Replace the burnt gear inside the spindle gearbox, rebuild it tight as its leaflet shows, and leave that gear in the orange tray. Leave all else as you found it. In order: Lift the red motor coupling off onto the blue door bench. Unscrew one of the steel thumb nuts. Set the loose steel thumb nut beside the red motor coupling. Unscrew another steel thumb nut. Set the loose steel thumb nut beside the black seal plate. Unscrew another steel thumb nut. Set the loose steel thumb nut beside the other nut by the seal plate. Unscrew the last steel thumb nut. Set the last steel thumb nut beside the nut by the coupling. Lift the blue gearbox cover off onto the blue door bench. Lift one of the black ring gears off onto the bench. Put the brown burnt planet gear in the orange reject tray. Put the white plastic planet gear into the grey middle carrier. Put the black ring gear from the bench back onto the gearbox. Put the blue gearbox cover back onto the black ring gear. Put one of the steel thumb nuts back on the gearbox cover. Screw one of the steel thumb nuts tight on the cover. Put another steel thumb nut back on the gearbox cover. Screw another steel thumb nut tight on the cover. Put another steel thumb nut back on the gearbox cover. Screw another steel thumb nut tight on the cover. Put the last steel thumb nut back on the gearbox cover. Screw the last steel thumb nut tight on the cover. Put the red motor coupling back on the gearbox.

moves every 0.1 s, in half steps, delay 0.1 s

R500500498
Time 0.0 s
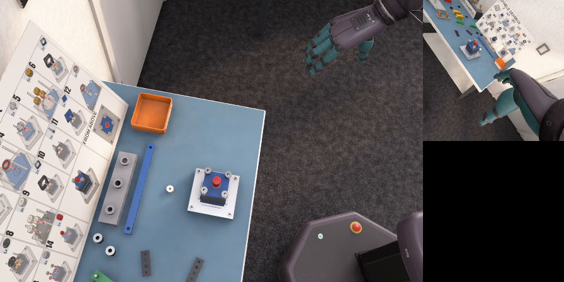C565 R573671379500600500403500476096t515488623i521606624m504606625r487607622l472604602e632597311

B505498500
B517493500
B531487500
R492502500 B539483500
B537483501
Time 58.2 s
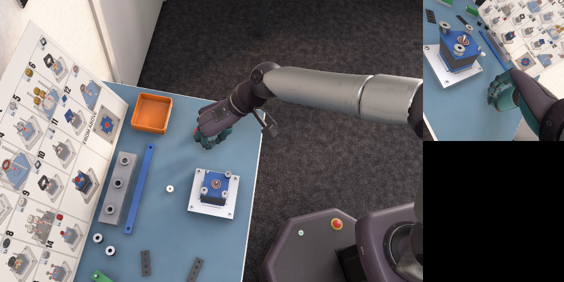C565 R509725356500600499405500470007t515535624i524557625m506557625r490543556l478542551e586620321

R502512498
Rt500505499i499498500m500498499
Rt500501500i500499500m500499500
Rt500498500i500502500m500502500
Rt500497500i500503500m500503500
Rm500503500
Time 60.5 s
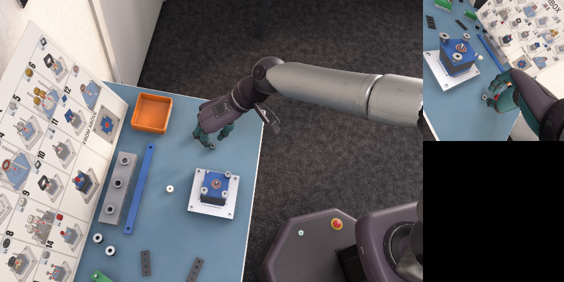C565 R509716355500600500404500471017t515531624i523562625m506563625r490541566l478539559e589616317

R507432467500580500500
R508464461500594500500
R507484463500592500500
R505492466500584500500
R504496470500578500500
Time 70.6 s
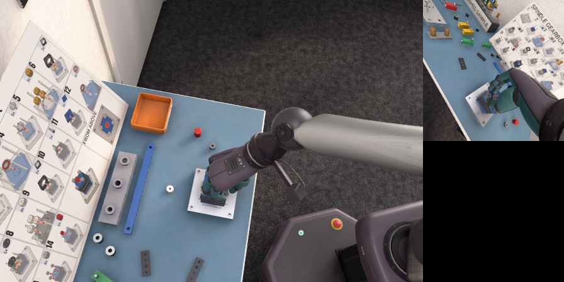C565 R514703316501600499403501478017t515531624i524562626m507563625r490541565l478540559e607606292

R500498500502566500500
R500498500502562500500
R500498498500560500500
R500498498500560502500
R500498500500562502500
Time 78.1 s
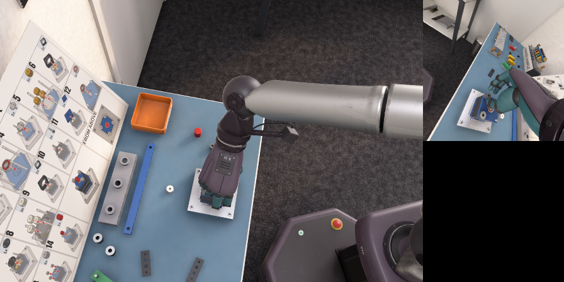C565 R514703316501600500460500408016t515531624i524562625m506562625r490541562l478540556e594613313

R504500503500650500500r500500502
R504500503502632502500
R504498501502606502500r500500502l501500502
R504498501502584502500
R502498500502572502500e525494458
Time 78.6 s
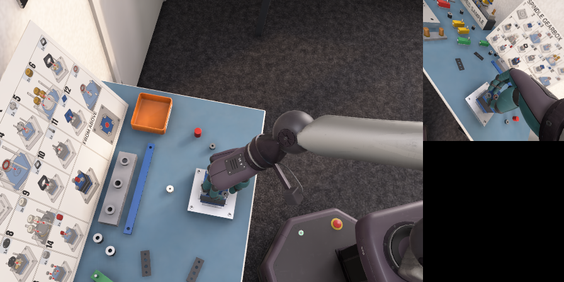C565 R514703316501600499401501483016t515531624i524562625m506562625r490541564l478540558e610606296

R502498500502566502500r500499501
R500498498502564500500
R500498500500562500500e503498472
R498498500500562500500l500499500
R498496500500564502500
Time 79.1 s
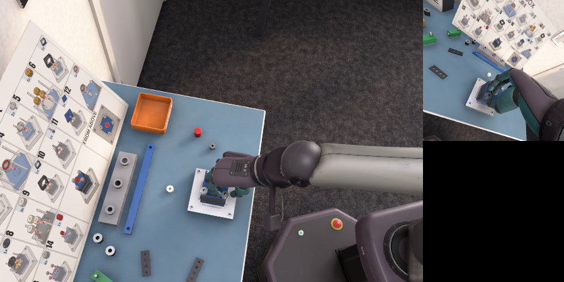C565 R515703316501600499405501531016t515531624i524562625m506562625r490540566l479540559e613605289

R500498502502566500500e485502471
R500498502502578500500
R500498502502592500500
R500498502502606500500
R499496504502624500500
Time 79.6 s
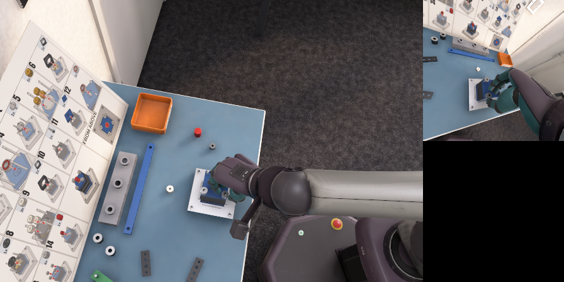C565 R514703316501600498432502573016t515531624i524562625m506562625r490540566l479539559e610606283

R500498502502640498500
R502498500502652498500
R503500496500656498500
R503502496500656498500
R503504496498656498500
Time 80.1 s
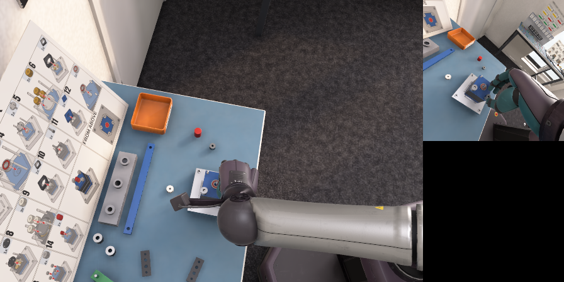C565 R514702317499600500522500598016t515531624i524562625m506562625r490540566l479539559e589613271

R502504498496658497500
R500506498496654499500
R500516498496630499500
R500526498496600499500
R502524500496562499500
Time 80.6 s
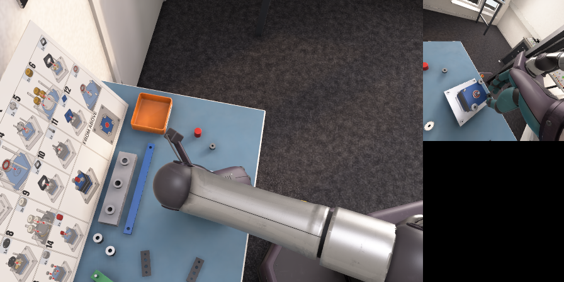C565 R514703316499600501596501527016t515531624i524562625m506562625r490540566l479539559e566627270

R502516500496532499500
hold
hold
hold
Rt500505500i500495500m501495500
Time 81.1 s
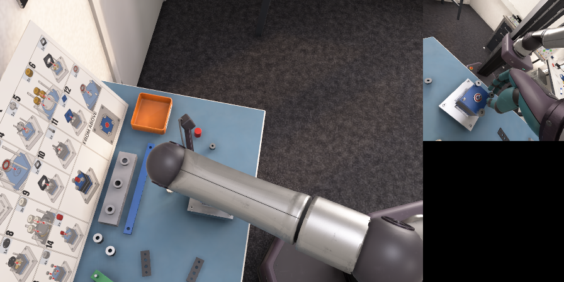C565 R514706316500600500600500500016t515531624i524562625m506562625r490540566l479539559e561631273

R500500500498492500500
R502500500498452500500i500495500m500495500
R502500500500404502500t501500500i500494500m500499500
R502500498500368502500
R502498498500352502500t500502499i499499499m500499499
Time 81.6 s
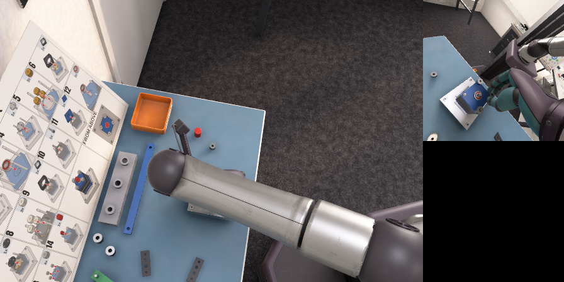C565 R514707316500600499598500522009t515533625i524557626m506558626r490540566l479539559e563629271

R500498498502346500500t500508498i499498499m500497499r500501499
R500498498502344500500t500512497i499497498m500495498r500500497l501500497
R502498498502344500500t500511497
R502498498502344502500i499495498r500500497
R504498501502344502500t499509497r500500497l501500497
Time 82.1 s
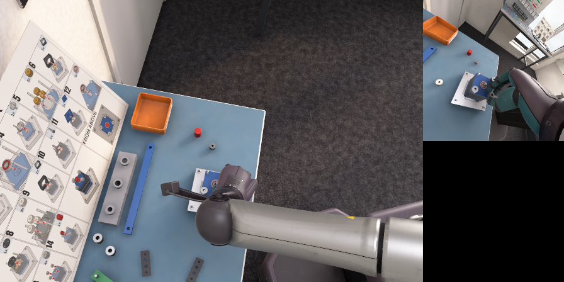C565 R514707316500600499528501596008t516534624i524556625m507558625r491540564l479539557e585615268

R504500499502348502500
R504498499502370502500r500500497
R504498501502394502500r499500497l500500498
R504498501500414502500
R504500501500422502500m499495498r500501497l500501498
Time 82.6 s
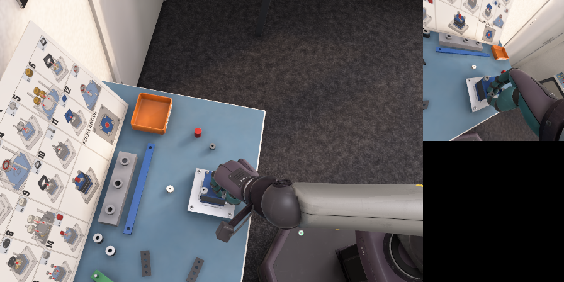C565 R514707316501600499435501576007t515535624i524556625m507558625r491540560l480539554e607606281

R504500503500430502500
R504498503500434502500e515496536
R504498503500440502500r499501499l500501499
R504498503500440502500
R504498503498440502500e502502539
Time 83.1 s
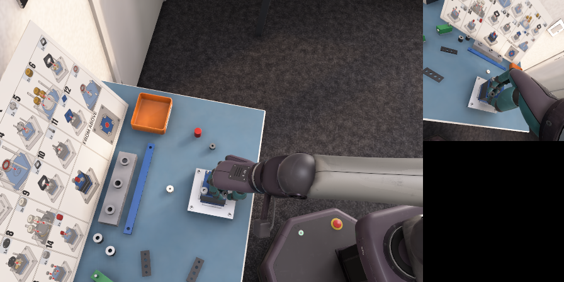C565 R515707316501600500406501535007t515536624i524557625m506558625r490541557l479540552e611605288

R502498502498436502500t500507498r500502499l500501499
R502498502498428502500
R502498502497420504500
R502498502497414504500
R500498502497396504500
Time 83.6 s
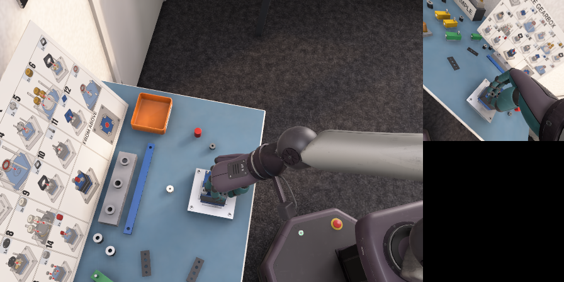C565 R515707316501600500401501489007t515536624i524557625m506558625r490543556l478541551e609606295

R500498502498374502500
R500498502496356501500
R500498502496348501500e412552603
R502498502496346501500
R501498504498346500500
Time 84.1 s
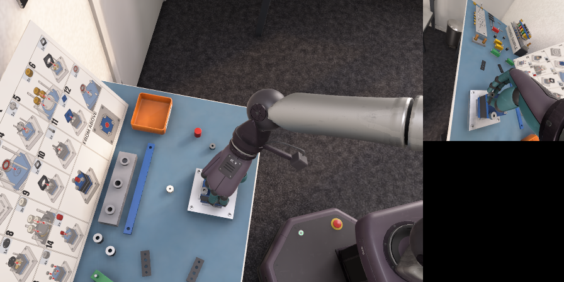C565 R515707316500600500445500416007t515534624i524556625m506557625r490543556l478541551e597612311

R500498502498346500500
R500498502500344500500
R500498502500344500500
R500498502500350500500
R500498500500388498500
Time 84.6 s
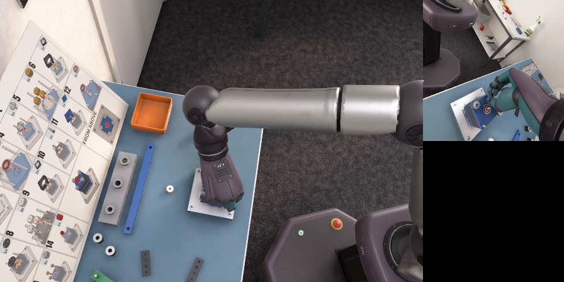C565 R514707316499600500550500413007t515535624i524556625m506557625r490543556l478541551e578624322

R500498500500434498500t499507498i499496499m500497499
R500498500500470498500t500502499i500498499m500499499
R500494500500490498500t500499500i500501500m500501500
R500484500500516498500t500497500i500503500m500503500
R502474500500544500500t500496500i500504500m500503500
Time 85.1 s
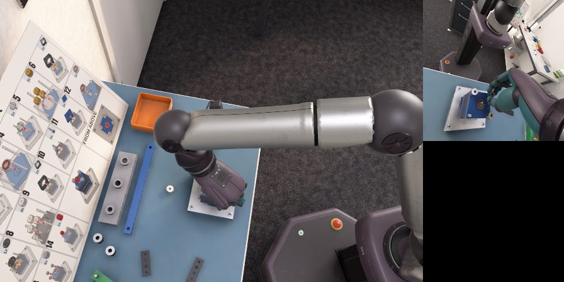C565 R514706316500600499586500449009t515534624i525557626m506558626r490543556l478541551e572629321

R504474501500584500500
R504484501500618500500t500499500
R502492500500642498500i499502500m500502500r500500503l500499501
R502496500500654498500r500499504l500498505
R502496498498658500500r500498507l500499504
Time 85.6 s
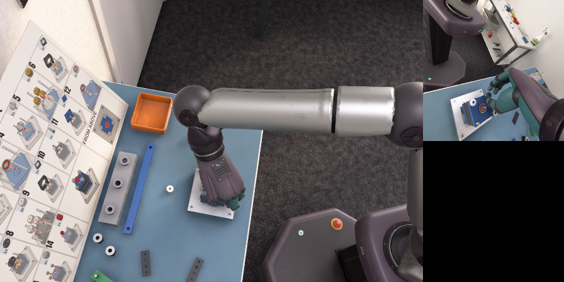C565 R514703317500600500544500410015t515531624i525561625m506562626r490543556l478541551e580623322

R502498500498658500500l501499506
R502498500498658502500r500500503
R502498500500658500500r500500502l501499504
R504498501500656500500r500500502l500500502
R504498501500650500500
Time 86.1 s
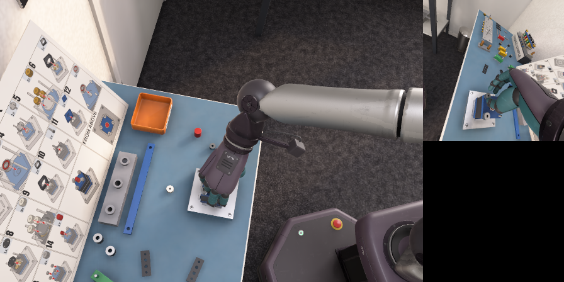C565 R514703316501600499439500421016t515531624i524562625m506563626r490541564l479539558e599611310

R504498501502628502500l500500501
R504498501502602502500r500499501
R502498500502582502500
R502500500502570502500e520496459
R500498500502566500500
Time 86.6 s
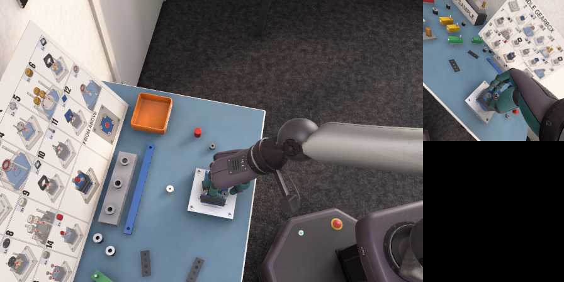C565 R514703316501600499400501496016t515531624i524562625m506563626r490540566l479539560e612605294

R500498500500564500500
R500498500500564500500e503500472
R500498500500564502500
R500496500502564502500
R500496502502566500500e483500470
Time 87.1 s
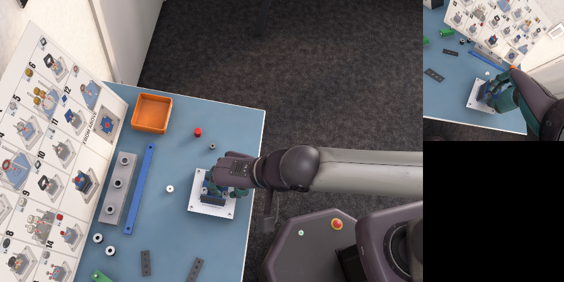C565 R515703316501600498408501540016t515531624i524562626m506563626r490540566l479539560e613605288

R499498504502578500500
R498498502502594500500
R500498500502608500500
R500496502502626500500
R500498502502642498500
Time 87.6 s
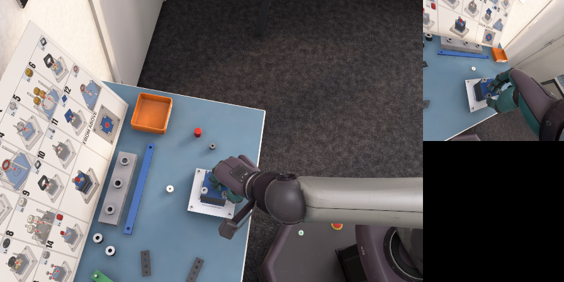C565 R514703316500600498445501583016t515531624i524562625m506563626r490540566l479539560e607606281

R500500500500652498500
R501502496500656498500
R503502496498656498500
R503502496498658498500
R502502498496658497500
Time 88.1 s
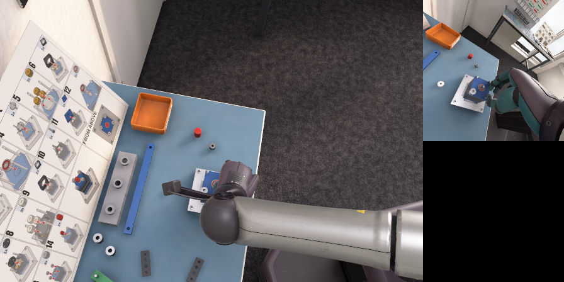C565 R514702317499600500544500590016t515531624i524562625m506563626r490540566l479539560e583615269

R500506498496652497500
R500518498496628497500
R500528498496598497500
R502524498496558499500
R502516500
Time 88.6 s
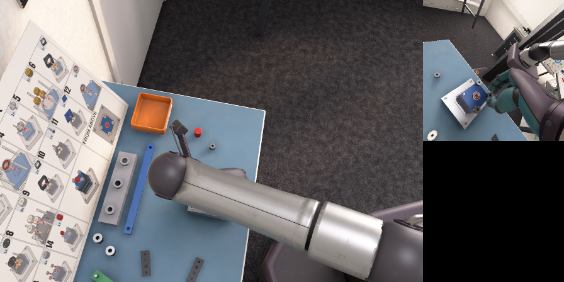C565 R514704316500600501599500513016t515531624i524562626m506563626r490540566l479539560e563629271

R502506500496510501500
hold
R500500500
hold
Ri500498500m500498500
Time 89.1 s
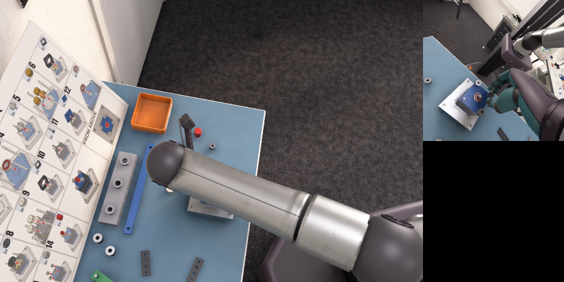C565 R514706316500600499600500500016t515531624i524562625m506563626r490540566l479539560e561631273

Rt500504500i500495500m500495500
Ri500495500m500495500
R502500500500470500500t500504500i500494500m500494500
R502500500502422502500t500504500i500499499m500499499
R502500498502380502500t500503499i499498499m500498499
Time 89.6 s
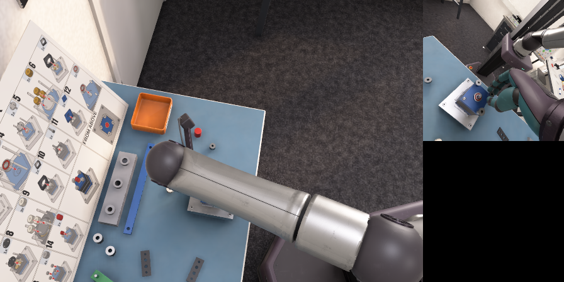C565 R514706316500600499600500503009t515534624i524558626m506559626r490540566l479539560e561631273

R502500498502356502500t501507498i499497499m500496498r500500497l500500498
R502498500502348500500t500507497i499495498l501500497
R502498500502344500500t500508497i499495498r500500497e619424505
R502498500502342500500r500500497l501501497
R502498500502342500500r500500497
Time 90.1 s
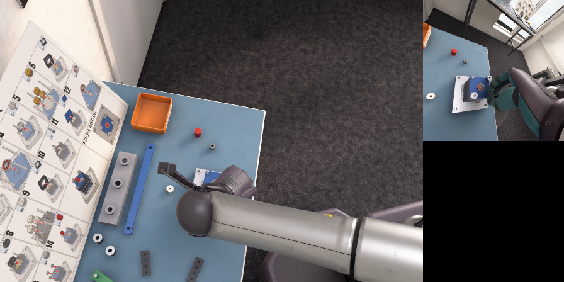C565 R514706316499600499556501583007t516535624i524557625m506557625r490540563l479539557e578619267

R502498500502344500500i500497500r500500497l500500498
R502498498502344502500r500500497l500500498
R502498498502360502500
R504498499502384502500i499497499r500501497l500501498
R502498500500406502500
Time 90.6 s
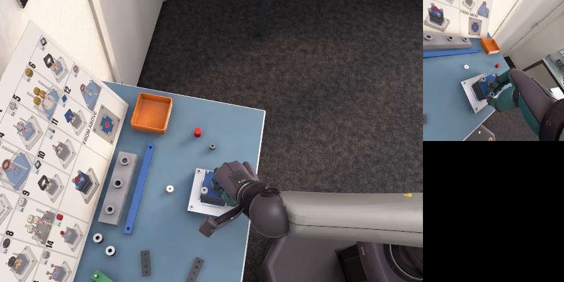C565 R514706316501600499452501588007t516535624i524557626m506557625r490540559l479540554e603607279

R502500500500420502500
R502500500500426502500i499495498r499501499l500501499
R502498500500432502500
R502498502502436502500e513500535
R502498502502440502500t500507498r500502499l500501499
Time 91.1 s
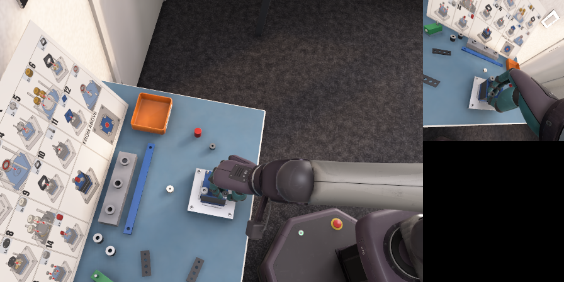C565 R515706316501600499411501545007t515535624i524557625m506557625r490541557l478541552e611605286

R502498502502440502500
R502498502500436502500e496502540
R502498502500428500500
R502498502500422502500
R500498500500416502500
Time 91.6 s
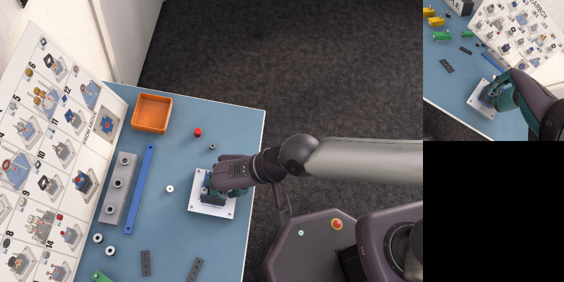C565 R515706316501600500400501503007t515535624i524557625m506557625r490543556l478542551e611606293

R500498500498402502500
R500498500498380502500
R500498502498360502500t499506498i499497499
R500498502498348502500t499507498
R502498502498346502500t500509498i499497499
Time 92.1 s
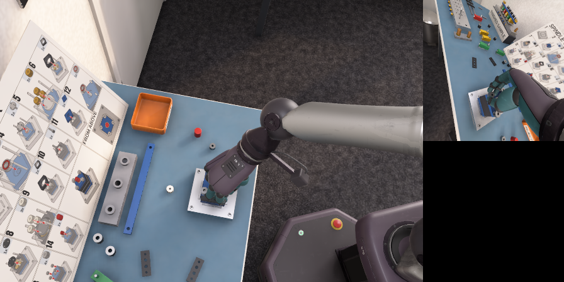C565 R515706316500600500424500435007t515534624i524556625m506557625r490543556l478542551e602609306

R502498502500344500500
R500500502500344500500
R500500502500344500500
R500500500500346500500
R500500500502346500500
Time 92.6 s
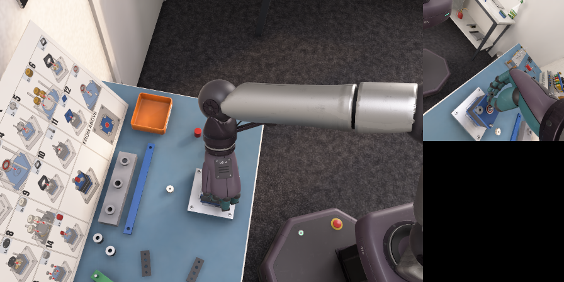C565 R514706316499600499524500403007t516535624i524557625m506557625r490543556l478542551e583621321

R500498500502374498500
R500498500502420498500t499507498
R502498500502460498500t499503499i500498499m500499499
R502498500502482498500t500499500i500500499m500501500
R502488500502506498500t500497500i500502500m500502500
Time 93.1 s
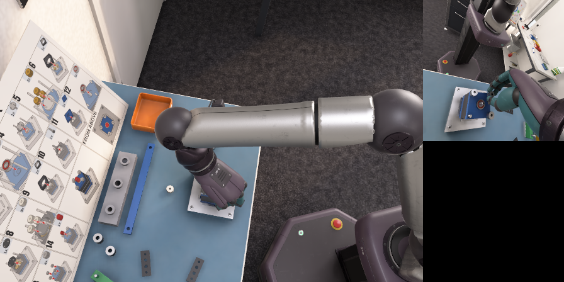C565 R514706316499600498585500447007t516535624i524558626m506558625r490543556l478542551e572628321

R502476500502534498500t500496500i500504500m500504500
R502472500502572500500
R502480500500610500500t500499500i500503500m500503500
R502492500500636500500r500499502l500500503
R502496498498652500500r500498506l501498505
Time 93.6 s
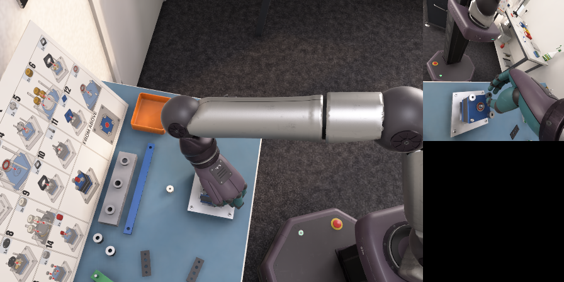C565 R514703317500600500566500424016t515531624i524562625m506562625r490543556l478542551e576626321

R502498498498656500500r500498504l501497506
R502498500498658500500t500499500r500498506l500498503
R502498500500658500500r500499505l500500502
R502498500500660500500l500500502
R504498501500656500500l501499502
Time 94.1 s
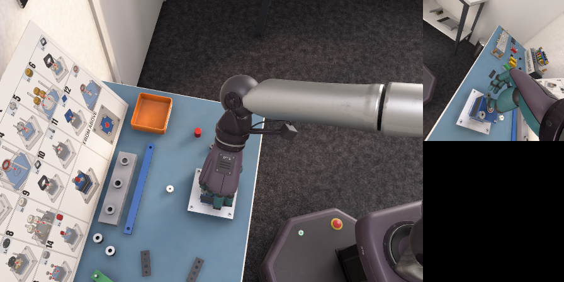C565 R514703316501600500464500407017t515531624i524563625m506563626r490540563l478540557e594614314

R504498503500652502500r500500501l501499502
R504498503502636502500
R504498501502610502500
R502498500502588502500
R502498500502574502500
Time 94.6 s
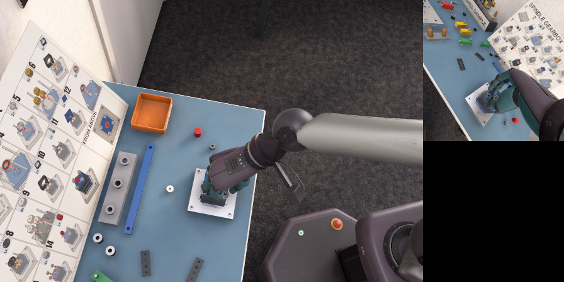C565 R514703316501600499402501480017t515531624i524563625m506563626r490540566l479539559e610606296

R500498500502568500500e518496463
R500498498502564500500
R500498498500564500500
R500498500500564502500e499500473
R500498502500564502500
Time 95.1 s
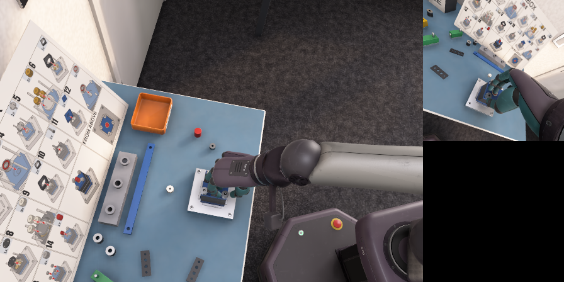C565 R515703316501600499404501529017t515531624i524563625m506563626r490540566l479539559e614605289

R500498502502564500500
R500498502502574500500e475504471
R500496502502588500500
R500498502502602500500
R498496502502622500500
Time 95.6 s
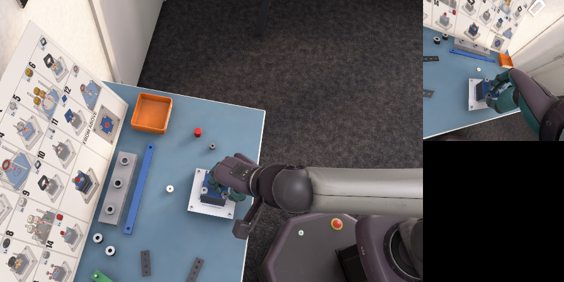C565 R515703316501600498429502571017t515531624i524563625m506563626r490540566l479539559e610605284

R500498502502638500500
R500498500502650498500
R502500498500656498500
R503502496500658498500
R503502496498658498500
